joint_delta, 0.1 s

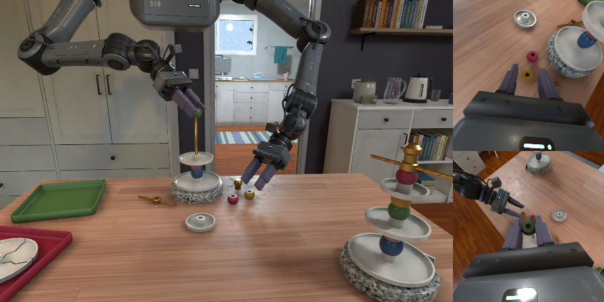R joints 24 35 -60 117 -23 -44 -127, 435 22 1070, 52 57 -64, 74 -67 0, 29. L joints 43 44 -93 73 -7 14 -133, 495 168 877, 35 -68 -64, -89 -46 0, 43. Torso joints 786. Base. Camera 1161 -49 1186, -93 20 -30, 21 98 1

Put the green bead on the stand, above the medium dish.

R494499490486524511479483 L497491500487502503499500 B500500500
